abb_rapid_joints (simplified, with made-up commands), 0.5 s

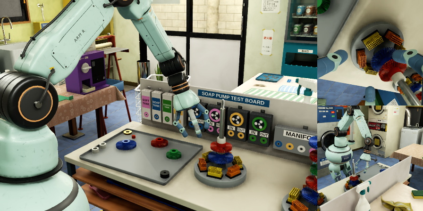R joints 8 38 97 -35 38 102, 517 -165 895, 4 -38 -93, 14 -92 38, 76, tips 0 -46 147, 40 23 146, -40 23 147. Torso joints 290. Base. Camera -434 -653 1359, 78 53 -33, 56 -83 -2
MoveAbsJ [7.7,37.9,97.1,-34.9,38.2,101.9], v10, fine, tool0;
g_MoveTo 76.0;
Set_thumb [0.0,-46.1,146.6];
Set_index [39.9,23.0,146.5];
Set_middle [-39.7,23.1,146.7];
Set_torso [289.9];
Set_base [0.0,0.0,0.0];

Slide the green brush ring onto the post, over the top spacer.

MoveAbsJ [3.8,45.3,90.6,-2.2,37.4,79.1], v300, fine, tool0;
g_MoveTo 76.3;
Set_thumb [0.0,-46.1,146.4];
Set_index [40.3,22.8,146.5];
Set_middle [-39.9,23.7,146.7];
Set_base [-0.1,-0.1,0.0];
